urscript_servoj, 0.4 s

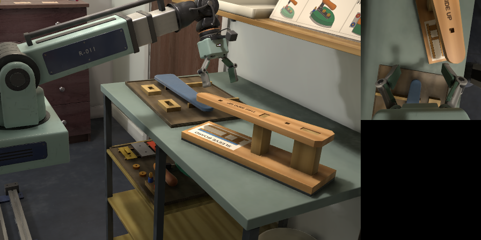R joints 1 105 39 57 -26 -99 -105, 603 -111 137, 7 -44 -90, -99 -15 0, 92. Torso joints 510. Base. Camera -73 -1108 506, 44 81 -38, 89 -46 5
servoj([0.0198, 1.8280, 0.039, 0.057, -0.4600, -1.7271, -1.8338])
rq_move(10)
set_torso([0.510])
set_base([0.000, 0.000, 0.0000])

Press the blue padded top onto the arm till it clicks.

servoj([-0.1162, 1.7898, 0.050, 0.067, -0.2644, -1.7992, -1.5775])
